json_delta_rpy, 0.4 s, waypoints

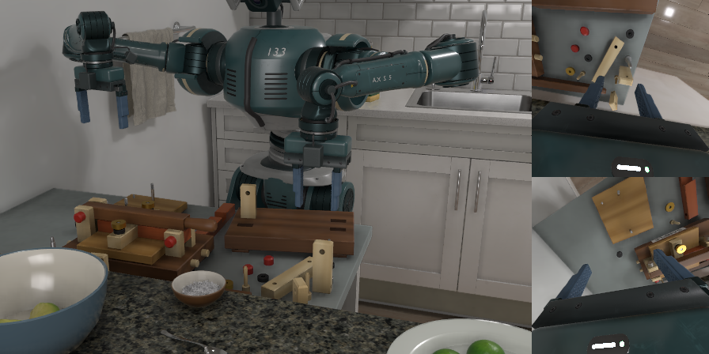R 419 -221 251, -1 0 -100, 0 100 0, 110. L 453 336 169, 0 0 -100, -22 98 0, 55. Base. Camera 1353 774 543, -81 -49 -31, -52 86 -1

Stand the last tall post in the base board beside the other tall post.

{"right": {"position": {"x": 0.0, "y": 0.2, "z": -0.4}, "rotation": {"roll": -0.1, "pitch": -0.5, "yaw": 0.0}}, "left": {"position": {"x": 13.5, "y": 21.4, "z": -23.2}, "rotation": {"roll": 0.5, "pitch": -0.1, "yaw": 2.5}}, "base": {"forward": 0.2, "left": -0.1, "turn_left": 0.0}}
